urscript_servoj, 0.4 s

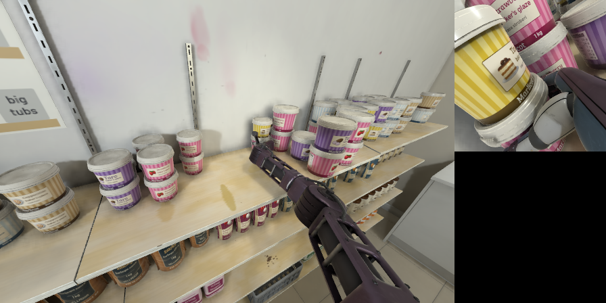R joints 78 28 -68 47 -1 -52 156, 790 -316 1366, 96 8 -26, 8 -100 0, 75, tips 12 -7 104, 17 81 105, 3 80 105, -11 78 102, -23 76 91. Torso joints 933. Base. Head -11 28. Camera 140 -19 1683, 87 -17 -47, -19 -98 0
servoj([1.3556, 0.4806, -1.1917, 0.8216, -0.0089, -0.9154, 2.7200])
rq_move(18)
set_thumb([0.012, -0.007, 0.104])
set_index([0.017, 0.081, 0.105])
set_middle([0.003, 0.080, 0.105])
set_ring([-0.011, 0.078, 0.102])
set_little([-0.023, 0.076, 0.091])
set_torso([0.933])
set_base([0.000, 0.000, 0.0000])
set_head([-0.1914, 0.4884])

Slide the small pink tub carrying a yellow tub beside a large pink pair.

servoj([1.3555, 0.4787, -1.1921, 0.8172, -0.0094, -0.9124, 2.7211])
rq_move(0)
set_thumb([0.012, -0.010, 0.103])
set_index([0.017, 0.086, 0.105])
set_middle([0.003, 0.085, 0.105])
set_ring([-0.011, 0.083, 0.102])
set_little([-0.023, 0.080, 0.089])
set_base([0.000, 0.000, -0.0002])
set_head([-0.1886, 0.4875])
